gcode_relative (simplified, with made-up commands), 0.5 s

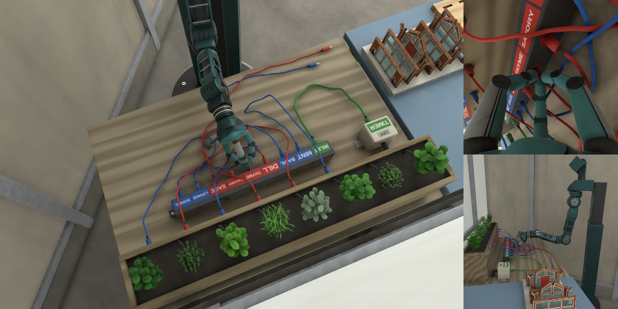R 568 177 44, 62 43 -66, -67 -14 -73, 7, tips 0 -15 153, 9 5 152, -9 5 152. Base. Camera 938 197 1057, -36 -6 -93, -6 100 -4

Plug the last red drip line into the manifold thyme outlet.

G91 G1 X-12.9 Y-5.8 Z-1.4 A0.0 B0.0 C0.0 S0.0
M100 (base) 0.4 0.0 0.0
